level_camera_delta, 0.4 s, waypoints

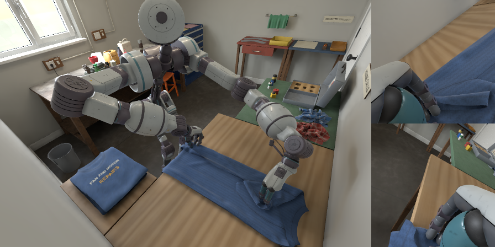R -11 764 736, -2 100 -2, 74 3 67, 13, tips 21 41 153, 30 74 154, 6 75 155. L 299 759 397, -9 99 -9, 69 12 71, 12, tips 21 -42 153, 30 -74 154, 6 -75 155. Base. Camera 797, -5 63 77, 100 8 0

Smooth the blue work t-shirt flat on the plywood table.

R500510499500500500501t500499500i500500500m500500500 L500511500500500500502t500502500i500499500m500500500 B500500500
